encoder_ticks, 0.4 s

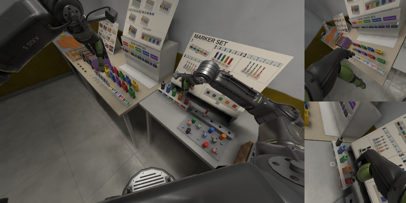R joints 51 59 -42 121 45 -91 57, 484 -288 121, 2 -1 -100, 98 -20 3, 12, tips 15 28 124, 15 66 125, 6 44 72, -10 41 64, -22 41 58. L joints 100 28 -70 90 -114 96 -123, 556 99 300, 0 0 -100, -100 0 0, 96, tips 15 12 123, 21 -106 124, 4 -106 125, -13 -107 122, -28 -104 102. Torso joints 377. Base. Camera 100 -18 522, 64 -14 -76, -22 -98 0
2624,2714,1572,3424,2561,1009,2695,12,15,28,124,15,66,125,6,44,72,-10,41,64,-22,41,58,3189,2362,1250,3075,756,3144,650,96,15,12,123,21,-106,124,4,-106,125,-13,-107,122,-28,-104,102,377,0,0,2048

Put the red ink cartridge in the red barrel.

2472,3049,1673,3501,2883,1353,2386,13,15,28,124,15,66,125,6,44,73,-10,40,66,-22,39,59,3189,2363,1250,3075,756,3143,650,96,15,12,123,21,-106,124,4,-106,125,-13,-107,122,-28,-104,102,377,0,0,2048
